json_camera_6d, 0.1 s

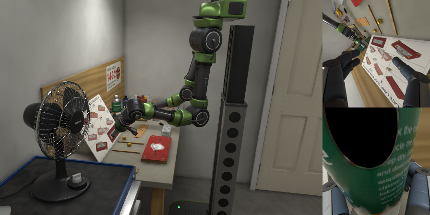R -359 35 1800, -100 1 7, 7 -28 96, 90, tips 0 -54 145, 12 53 146, -12 53 147. L -211 105 1348, -22 22 95, -63 71 -31, 74, tips 0 46 145, 12 -45 147, -12 -45 147. Base. Camera 700, 4 -95 -30
{"right": {"position": [-0.359, 0.035, 1.800], "rotation": [-0.029, -0.961, -0.275, 0.069, -0.277, 0.958], "gripper": 0.090, "thumb": [0.000, -0.054, 0.145], "index": [0.012, 0.053, 0.146], "middle": [-0.012, 0.053, 0.147]}, "left": {"position": [-0.211, 0.105, 1.348], "rotation": [0.743, 0.669, 0.022, -0.631, 0.711, -0.309], "gripper": 0.074, "thumb": [0.000, 0.046, 0.145], "index": [0.012, -0.045, 0.147], "middle": [-0.012, -0.045, 0.147]}, "base": [0.000, 0.000, 0.000]}

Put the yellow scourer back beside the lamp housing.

{"right": {"position": [-0.338, 0.034, 1.798], "rotation": [-0.032, -0.958, -0.284, 0.069, -0.285, 0.956], "gripper": 0.091, "thumb": [0.000, -0.055, 0.145], "index": [0.012, 0.053, 0.146], "middle": [-0.012, 0.053, 0.147]}, "left": {"position": [-0.211, 0.105, 1.348], "rotation": [0.743, 0.669, 0.022, -0.631, 0.712, -0.309], "gripper": 0.074, "thumb": [0.000, 0.046, 0.145], "index": [0.012, -0.045, 0.147], "middle": [-0.012, -0.045, 0.147]}, "base": [0.000, 0.000, 0.000]}
